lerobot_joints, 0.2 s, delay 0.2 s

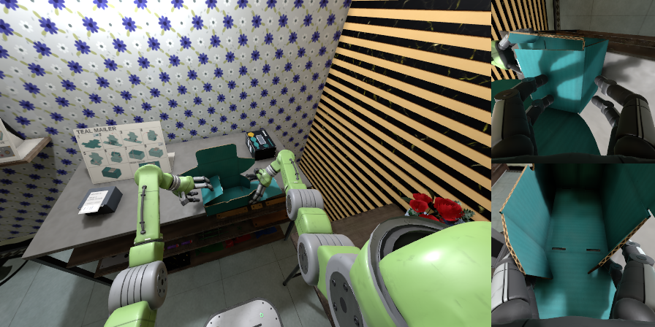R joints 17 33 29 19 90 -125 21, 592 -172 829, -6 76 -65, 100 10 2, 126, tips 18 -67 148, 18 77 145, -18 58 148, -18 -60 150. L joints -2 0 63 47 73 -116 -38, 589 43 911, 18 -57 -80, -2 81 -58, 71, tips 19 40 147, 18 -46 146, -18 -40 146, -18 40 147. Torso joints 675. Base. Camera 107 -22 1525, 69 -20 -70, -28 -96 0
{"right_j1.pos": 17.4, "right_j2.pos": 33.2, "right_j3.pos": 28.9, "right_j4.pos": 19.1, "right_j5.pos": 90.1, "right_j6.pos": -125.2, "right_j7.pos": 21.2, "right_grip.pos": 100, "right_thumb_x.pos": 18.1, "right_thumb_y.pos": -67.4, "right_thumb_z.pos": 147.8, "right_index_x.pos": 18.4, "right_index_y.pos": 77.1, "right_index_z.pos": 145.1, "right_middle_x.pos": -18.4, "right_middle_y.pos": 57.6, "right_middle_z.pos": 148.4, "right_ring_x.pos": -18.4, "right_ring_y.pos": -60.4, "right_ring_z.pos": 149.9, "left_j1.pos": -1.5, "left_j2.pos": -0.5, "left_j3.pos": 62.6, "left_j4.pos": 47.0, "left_j5.pos": 72.9, "left_j6.pos": -115.8, "left_j7.pos": -38.3, "left_grip.pos": 56, "left_thumb_x.pos": 18.7, "left_thumb_y.pos": 40.2, "left_thumb_z.pos": 146.5, "left_index_x.pos": 18.4, "left_index_y.pos": -46.4, "left_index_z.pos": 146.1, "left_middle_x.pos": -18.4, "left_middle_y.pos": -39.9, "left_middle_z.pos": 146.5, "left_ring_x.pos": -18.4, "left_ring_y.pos": 39.9, "left_ring_z.pos": 146.6, "t1.pos": 674.6, "forward.pos": 0.0, "left.pos": 0.0, "turn_left.pos": 0.0}

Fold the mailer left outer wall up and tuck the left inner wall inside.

{"right_j1.pos": 17.1, "right_j2.pos": 34.5, "right_j3.pos": 25.9, "right_j4.pos": 18.4, "right_j5.pos": 89.1, "right_j6.pos": -124.6, "right_j7.pos": 19.6, "right_grip.pos": 90, "right_thumb_x.pos": 18.1, "right_thumb_y.pos": -62.6, "right_thumb_z.pos": 149.0, "right_index_x.pos": 18.4, "right_index_y.pos": 63.1, "right_index_z.pos": 150.0, "right_middle_x.pos": -18.4, "right_middle_y.pos": 55.0, "right_middle_z.pos": 149.7, "right_ring_x.pos": -18.4, "right_ring_y.pos": -58.7, "right_ring_z.pos": 150.6, "left_j1.pos": -4.6, "left_j2.pos": 0.5, "left_j3.pos": 62.2, "left_j4.pos": 47.0, "left_j5.pos": 68.7, "left_j6.pos": -114.5, "left_j7.pos": -36.5, "left_grip.pos": 56, "left_thumb_x.pos": 18.7, "left_thumb_y.pos": 38.1, "left_thumb_z.pos": 146.5, "left_index_x.pos": 18.4, "left_index_y.pos": -44.6, "left_index_z.pos": 146.4, "left_middle_x.pos": -18.4, "left_middle_y.pos": -37.1, "left_middle_z.pos": 146.5, "left_ring_x.pos": -18.4, "left_ring_y.pos": 37.1, "left_ring_z.pos": 146.6, "t1.pos": 673.4, "forward.pos": 0.0, "left.pos": -0.1, "turn_left.pos": 0.0}
